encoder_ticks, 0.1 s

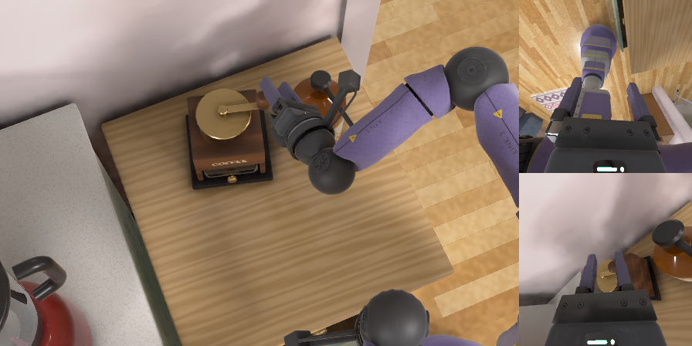R joints 107 71 -124 108 17 -91 -21, 400 -436 225, 43 -84 -31, -73 -13 -67, 27. L joints 118 9 -83 100 115 -96 93, 273 -48 315, 0 0 -100, 0 -100 0, 68. Torso joints 380. Camera 389 89 1301, 3 -34 -94, -100 -2 -2
3264,2857,638,3272,2243,1015,1807,27,3388,2149,1105,3180,3353,954,3111,68,380

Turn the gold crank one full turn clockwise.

3248,2851,636,3262,2237,1022,1822,27,3388,2149,1105,3180,3353,954,3111,68,380
